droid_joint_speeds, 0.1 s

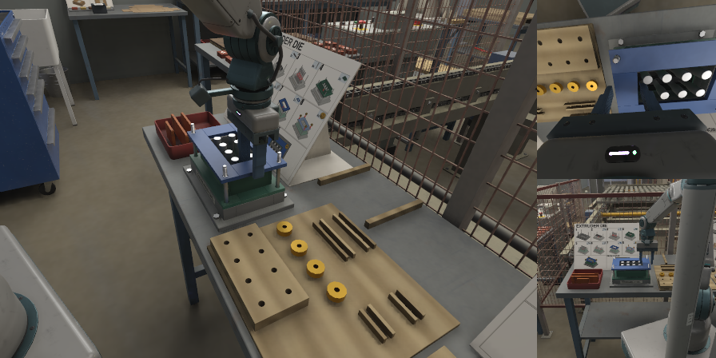R joints 37 25 36 109 -18 52 30, 518 -58 105, 0 1 -100, 37 93 1, 49. Torso joints 502. Base. Camera 143 -404 427, 64 51 -57, 64 -76 3

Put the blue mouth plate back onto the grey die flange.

[0.06, -0.12, 0.09, -0.06, 0.04, 0.17, -0.24, 0.54, 0.000, 0.000, 0.000, 0.00]
